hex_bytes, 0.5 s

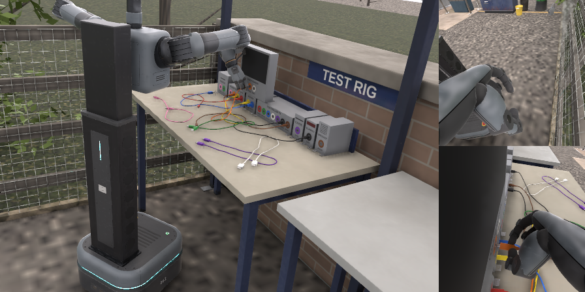R 177 604 2101, 38 89 26, 23 19 -95, 0, tips 16 35 108, 25 55 109, 6 45 63, -14 43 56. L -585 576 2172, -37 88 29, 36 -15 92, 18, tips 17 -22 108, 26 -71 109, 6 -44 74, -13 -41 66. Base. Camera 1568, 3 41 91, 100 -7 0

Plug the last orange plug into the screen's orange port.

8027E782D800800800FFF800800800800800800800800800800800800800800800800800800CEE800800800800800800800800800800800800800800800
